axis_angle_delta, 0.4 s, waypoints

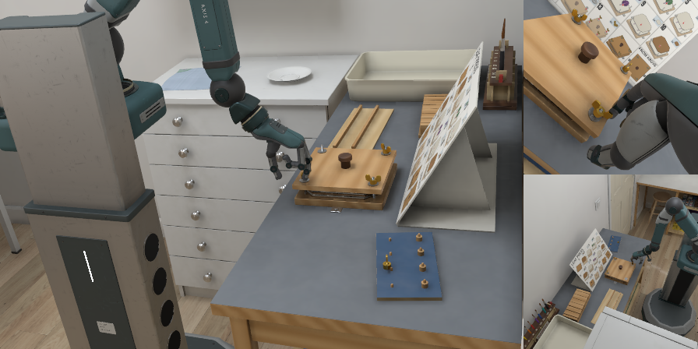R 92 -406 77, 0 0 -100, 5 -100 0, 28, tips 15 18 124, 15 79 126, 6 43 74. Base. Camera -1109 -851 711, 83 35 -44, 34 -93 -12

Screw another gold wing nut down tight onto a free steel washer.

position: 2.8 1.6 -0.1; rotation: 0.07 0.05 1.00 4.5; gripper: 2.6; thumb: 0.0 0.0 0.0; index: 0.0 -0.4 0.0; middle: 0.0 0.0 0.0
base: 0.0 0.0 0.0
